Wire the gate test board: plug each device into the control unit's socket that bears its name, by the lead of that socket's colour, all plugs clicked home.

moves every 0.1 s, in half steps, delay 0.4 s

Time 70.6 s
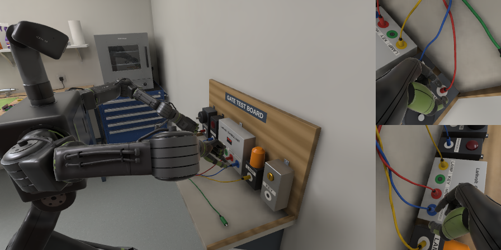C525 R532622416576564488517499599011t515528624i515565625m506544574r490540566l478539560e491554330 L503622498541547578436454561010t515471624i516435625m506456574r490460566l479461560e411566517

R488506442500534500500 L469504495492470487500i499500500
R488506442500534500500 L469504495492468484500
R488508442500534500500 L468508497492468484500
R489510443500534500500 L469508495492468487500
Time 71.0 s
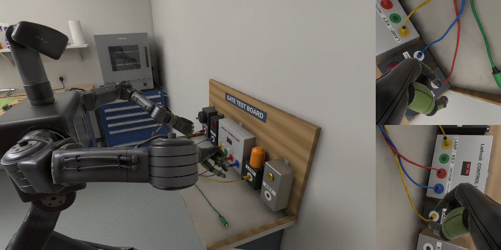C525 R530623402571564469541498591011t515528624i515565625m506544574r490540566l478539560e491557326 L496623497527549583418467546011t515471624i516435625m506456574r490460566l479461560e411571518

R489512443498534499500e501512496 L471508496492468487500
R488510442498534499500e500508500 L471510496491468486500
R489512443500534500500 L471512496491468486500e510514493
R490516449500534500500 L472514497493468485500
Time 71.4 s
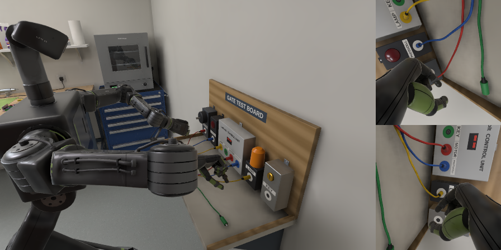C525 R527625387559564451565498576011t515528624i515565625m506544574r490540566l478539560e490559324 L488625496511553584405481524011t515471624i515435625m506456574r490460566l479461560e412576516

R492522457500534500500 L478518496493468485500
R497534473500534500500 L487532498491470486500
R501540488500530500500 L493540500492472487500
R500528497500518500500 L497528500496482492500
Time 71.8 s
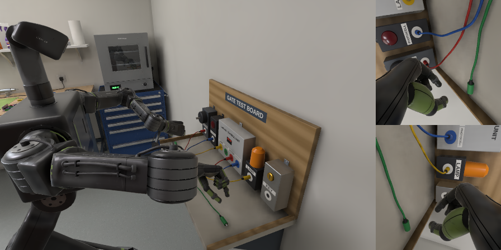C525 R525628376547564439580497559011t515528624i515565625m506544574r490540566l478539560e490561323 L482628496498558582400491504011t515471624i515435625m506456574r490460566l479461560e413579515

hold
L497496498
R496498499500500500500 L497496498500500500500
R498498499
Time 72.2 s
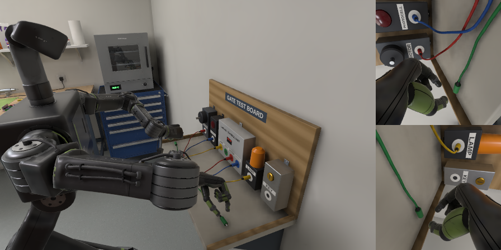C525 R523635369530564430593497538011t515528624i515565625m506544574r490540566l478539560e491568326 L479635495486563576402502481011t515471624i515435625m506456574r490460566l479461560e415585512

hold
R500498500 L500498500
R500498500 L499496502
hold
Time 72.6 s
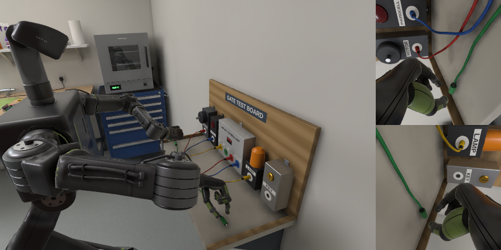C525 R523636369528564429594497535011t515528624i515565625m506544574r490540566l478539560e491569327 L479636495485564575402503478011t515471624i515435625m506456574r490460566l479461560e416586512

hold
hold
R498518499500494500500 L500518497
R498536499500488500500 L500534497
